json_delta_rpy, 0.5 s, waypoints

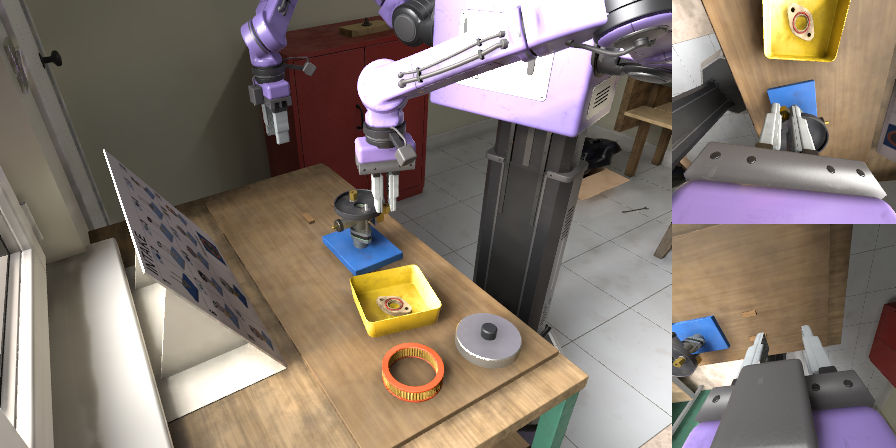R 419 -365 194, 0 0 -100, -27 -96 0, 50. L 448 -23 158, 0 0 -100, 79 -62 0, 14. Base. Camera 1010 465 606, -56 -62 -55, -71 70 -6

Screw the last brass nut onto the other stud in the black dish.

{"right": {"position": {"x": -0.1, "y": -0.3, "z": -0.2}, "rotation": {"roll": 0.1, "pitch": 0.0, "yaw": 0.0}}, "left": {"position": {"x": 2.5, "y": -47.1, "z": 8.9}, "rotation": {"roll": -0.3, "pitch": -0.1, "yaw": 32.2}, "grip": 0.00}, "base": {"forward": 0.2, "left": 0.0, "turn_left": 0.0}}
